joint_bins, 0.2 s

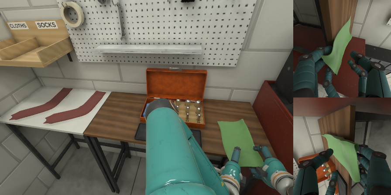R joints 98 27 -115 127 -160 100 139, 426 -52 32, 83 -3 -55, -55 3 -83, 45, tips 0 -31 145, 12 31 146, -12 31 146. L joints 91 33 -128 126 -26 -91 -43, 424 19 31, 85 -44 -28, 30 -2 95, 42, tips 0 29 145, 12 -30 146, -12 -30 146. Torso joints 465. Base. Camera 48 272 596, 78 17 -61, 16 -98 -7

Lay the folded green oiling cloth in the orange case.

127 127 128 128 127 129 129 76 128 134 127 128 124 127 128 124 127 127 127 128 127 127 128 128 74 128 126 128 128 131 128 128 130 128 128 128 128 128
